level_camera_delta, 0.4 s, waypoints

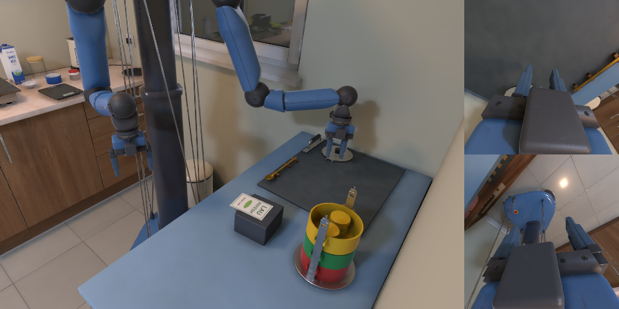R -305 576 815, 0 100 0, -93 0 -37, 94. L 410 608 986, -2 99 -14, -99 1 17, 38. Base. Camera 716, 1 53 85, 100 -3 0

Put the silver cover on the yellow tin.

R500500500 L543525590501484500499 B500500500
